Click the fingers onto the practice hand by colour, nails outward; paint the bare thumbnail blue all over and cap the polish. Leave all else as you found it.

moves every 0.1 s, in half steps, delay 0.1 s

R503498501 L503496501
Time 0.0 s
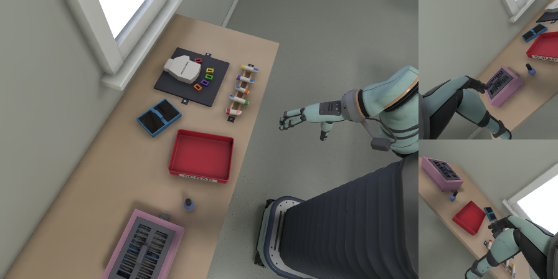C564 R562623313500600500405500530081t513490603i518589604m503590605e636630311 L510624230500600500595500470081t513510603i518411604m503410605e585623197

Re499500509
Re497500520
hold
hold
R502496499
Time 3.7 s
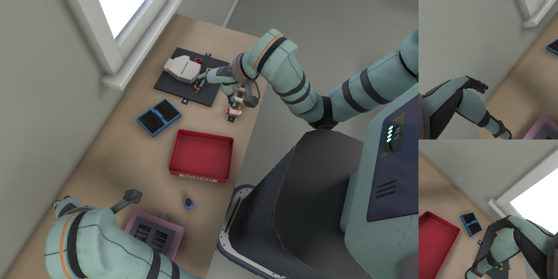C564 R510626338500600500410500544081t513490603i518589604m503590605e584633334 L445628264500600500589500455081t513510603i518411604m503410605e515626220

R503546501e499534564 L503546501500500500500e501548502
R503538501e494532551 L502538499e497546503
R502536499e492528549 L502534499e496544506
R502534499e489532536 L502534499e496544506
R503524501e484540503 L502524499e493542511
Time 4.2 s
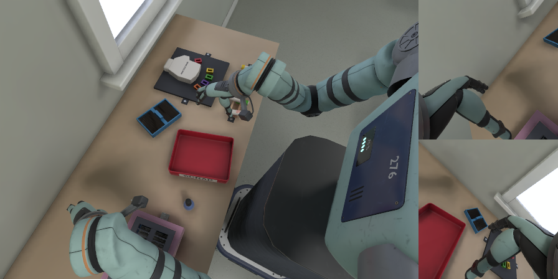C564 R510640338500600500410500544081t513490603i518589604m503590605e583642350 L445641264500600500589500455081t513510603i518411604m503410605e515640221

R502508499e485532486 Le491528512
Re493512492
L504494499
hold
hold
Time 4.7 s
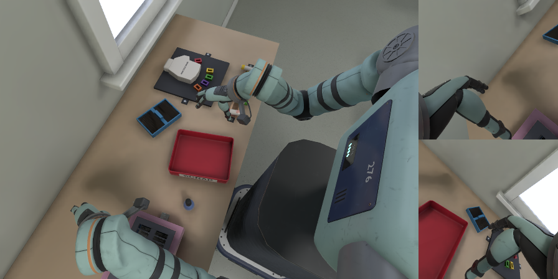C564 R509643338500600500410500544081t513490603i518589604m503590605e581648350 L445644264500600500589500455081t513510603i518411604m503410605e514646223

R506500511500498500500t500501501i500499501m500498500
R510500522500496500500t500507501i500493501m500493500
R518502538500492500500t500511501i500488501m500488500
R524504557500488500500t500514501i500489500m500488500
R532506578500484500500t500513500i500494499m500488500
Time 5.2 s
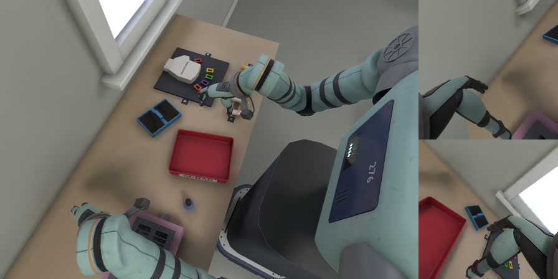C564 R512644345500600500408500540070t513498604i518579607m503581605e587647359 L445644264500600500589500455081t513510603i518411604m503410605e514646223

R536506591500480500500t500512500i500493499m500488500
R539506599500478500500t500512500i500490500m500488500
R541506600500478500500t500511500i500489500m500488500
R542506602500478500500t500504500i500490500m500495500e576472535
R539506601500478500500t500503500i500495500m500495500e563476522
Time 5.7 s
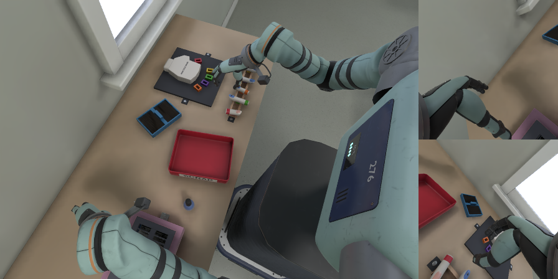C564 R522646371501600500402501521037t513515605i518566606m503564605e610638375 L446644264500600500589500455081t513510603i518411604m503410605e514646223

R539508601500480500500t500499500i500499500m500499500e551478518
R539508601502480499500t500508499i500495499m500496499e539478516
R539508601503478501500t500501500i500498500m500499500e529478515
R539506601503478501500t500506499i500495499m500498499e517478517
R541506598502478499500t500499500i500501500m500501500e505480521
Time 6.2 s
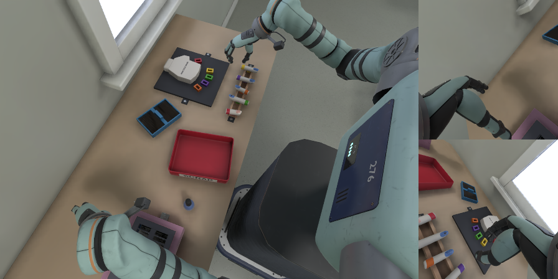C564 R533648400500600499400500500028t513519604i518560605m504560605e620632380 L445644264500600500589500455081t513510603i518411604m503410605e514646223

R537506593502480499500e495478523
R532506578502482499500e490480520
R526502561502486499500
R516500541502490499500
R510498524 L501498497
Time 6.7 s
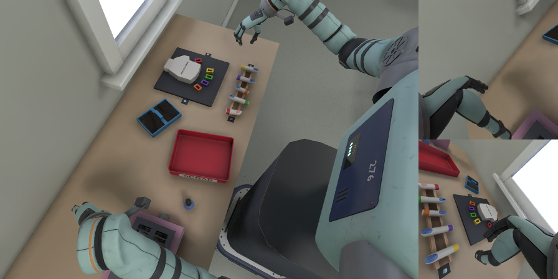C564 R541650422500600499401499484030t513519604i518561605m504561605e618627386 L446644265500600500589500455081t513510603i518411604m503410605e514646223

R506498511502498499500
hold
hold
hold
hold
hold
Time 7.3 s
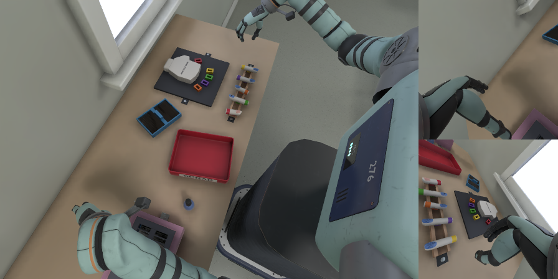C564 R542651424500600500402500482030t513519604i518561605m504561605e618626386 L446644265500600500589500455081t513510603i518411604m503410605e514646223

R502494495
hold
hold
hold
R500500489500492500500t500501500i500499500m500499500
R499504479500482500500t501509498i500494499m500498499
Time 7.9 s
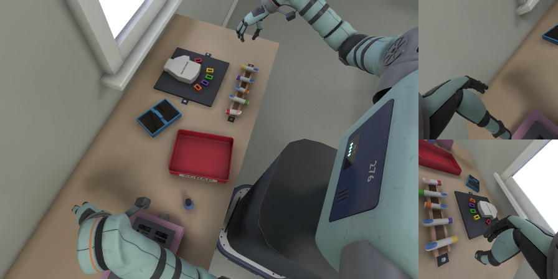C564 R542651423500600500402500479030t513519604i518561605m504561605e618626386 L446644265500600500589500455081t513510603i518411604m503410605e514646223

R501508466502468499500t500501500i500499500m500499500
R501514453502454499500t500506499i500497499m500498500
R500520445500444500500t501517495i500490497m500494499e487506498
R500522439498438501500t500498501i500501501m500500501e483506500
R500522434498436501500t501508498i500494499m500497499e484504502
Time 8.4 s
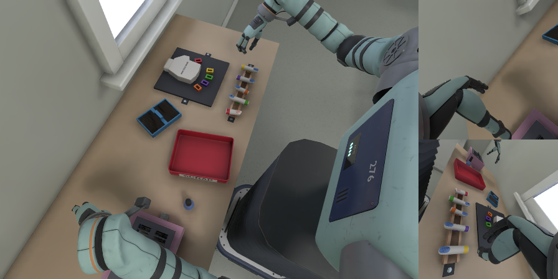C564 R542656411500600500421500439010t514531602i518552603m504556604e616627386 L446644265500600500589500455081t513510603i518411604m503410605e514646223

R501522436499436498500t499490503i500505502m500501501e482502502
R500520441499442498500
R501516449500448500500
R502510463500462500500
R502506476500478500500
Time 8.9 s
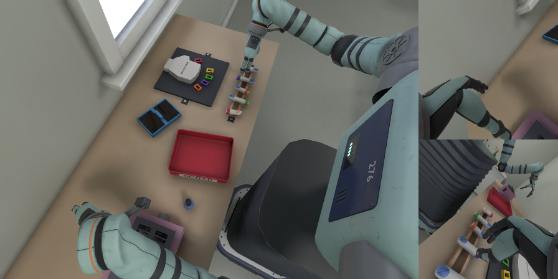C564 R542662397500600501461501408022t512522605i518557605m504557605e612627387 L445644265500600500589500455081t513510603i518411604m503410605e514646223

R502502487500490500500
hold
hold
hold
R501506502498500501500
R502518506
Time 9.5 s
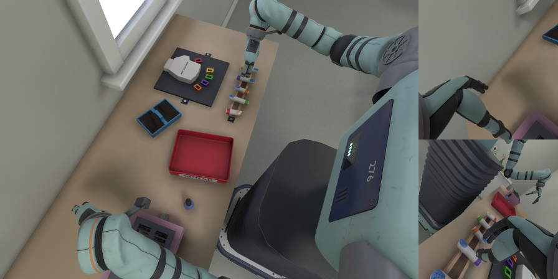C564 R542663395500600500465500406023t512522605i518557605m504557605e611627386 L446644265500600500589500455081t513510603i518411604m503410605e514646223

R502530506
R501536504
R503534501e487520481
R502528499e488518483
R501518497e492512490
